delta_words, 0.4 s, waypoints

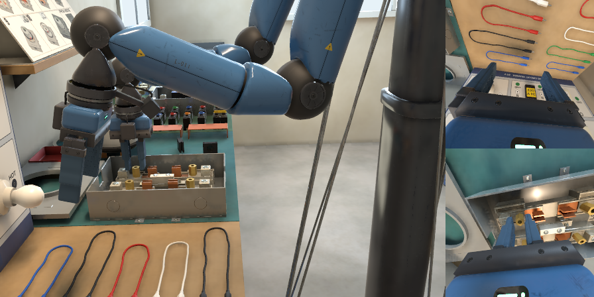R -228 401 997, 0 100 0, 100 0 1, 25. L -229 273 618, -24 97 -5, 2 -5 -100, 94. Base. Camera 475, -1 35 94, 100 3 0

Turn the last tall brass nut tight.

R right 0 tipaway 0 close 25 L right 0 B500500500
